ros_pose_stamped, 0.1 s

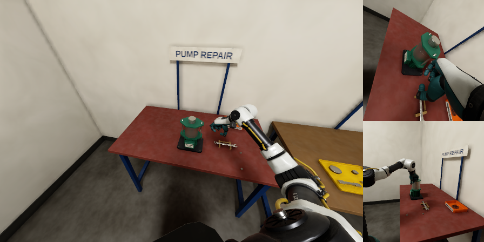R 483 -447 212, 0 1 -100, 89 45 0, 14, tips 17 26 106, 17 68 108, 6 43 74, -10 40 66, -22 39 59. Base. Camera 72 -39 733, 73 -30 -62, -38 -92 0
pose: {position: {x: 0.4830, y: -0.4473, z: 0.2117}, orientation: {x: -0.525, y: -0.851, z: -0.002, w: 0.001}}
gripper: {position: 0.0143}
thumb: {thumb_x: 0.0172, thumb_y: 0.0264, thumb_z: 0.1064}
index: {index_x: 0.0174, index_y: 0.0680, index_z: 0.1076}
middle: {middle_x: 0.0060, middle_y: 0.0434, middle_z: 0.0744}
ring: {ring_x: -0.0099, ring_y: 0.0400, ring_z: 0.0662}
little: {little_x: -0.0216, little_y: 0.0390, little_z: 0.0594}
base: {forward: 0.0000, left: 0.0000, turn_left: 0.000}

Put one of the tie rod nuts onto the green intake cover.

pose: {position: {x: 0.4449, y: -0.4724, z: 0.1704}, orientation: {x: -0.506, y: -0.862, z: -0.003, w: 0.002}}
gripper: {position: 0.0112}
thumb: {thumb_x: 0.0171, thumb_y: 0.0268, thumb_z: 0.1059}
index: {index_x: 0.0176, index_y: 0.0639, index_z: 0.1057}
middle: {middle_x: 0.0060, middle_y: 0.0434, middle_z: 0.0733}
ring: {ring_x: -0.0099, ring_y: 0.0400, ring_z: 0.0652}
little: {little_x: -0.0209, little_y: 0.0390, little_z: 0.0585}
base: {forward: 0.0000, left: -0.0001, turn_left: 0.000}
